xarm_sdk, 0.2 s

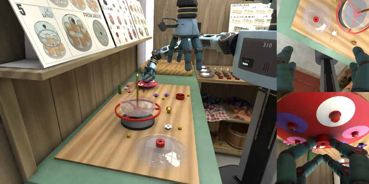R 461 -547 68, 53 44 -73, -65 76 0, 21, tips 19 -19 130, 19 19 131, -19 6 130, -19 -6 130. L 517 77 316, 0 0 -100, 0 -100 0, 112, tips 19 66 131, 19 -66 131, -19 -66 131, -19 66 131. Base. Camera 795 584 427, -22 -91 -36, -97 24 -1
right.set_servo_cartesian([461.3, -546.8, 67.7, -179.7, 43.4, -139.5])
right.set_gripper_position(161)
right.move_thumb(18.7, -18.7, 130.2)
right.move_index(18.6, 18.6, 130.6)
right.move_middle(-18.6, 5.6, 130.3)
right.move_ring(-18.6, -5.6, 130.4)
left.set_servo_cartesian([516.6, 76.6, 315.8, -179.9, 0.1, 0.0])
left.set_gripper_position(850)
left.move_thumb(18.6, 66.1, 131.0)
left.move_index(18.6, -66.1, 131.0)
left.move_middle(-18.6, -66.1, 131.0)
left.move_ring(-18.6, 66.1, 131.0)
base.move(0.0, 0.0, 0.0)

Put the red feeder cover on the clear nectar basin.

right.set_servo_cartesian([466.8, -531.4, 98.9, -179.9, 43.4, -142.2])
right.set_gripper_position(50)
right.move_thumb(18.7, -11.4, 128.4)
right.move_index(18.6, 5.4, 126.3)
right.move_middle(-18.6, -7.3, 124.2)
right.move_ring(-18.6, 7.3, 124.2)
left.set_servo_cartesian([516.6, 76.9, 315.8, -179.9, 0.1, 0.0])
